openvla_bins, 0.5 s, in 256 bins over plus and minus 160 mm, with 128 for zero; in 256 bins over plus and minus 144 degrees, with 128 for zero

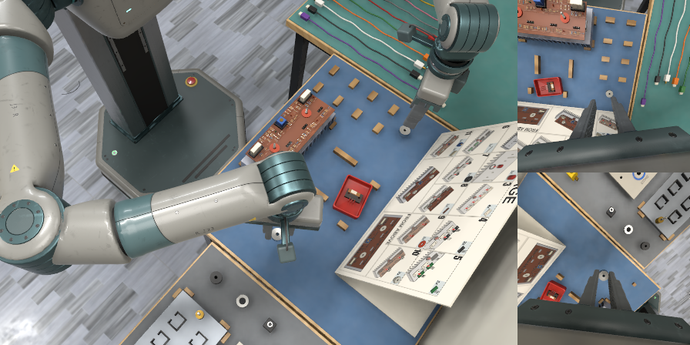R 36 115 853, 0 39 92, -99 -10 4, 22. L 322 -122 929, -1 39 92, 42 -83 36, 35. Base. Camera 920, 0 -40 -92

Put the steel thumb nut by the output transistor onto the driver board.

122 60 126 128 112 91 0 128 128 128 128 128 128 71 128 128 128
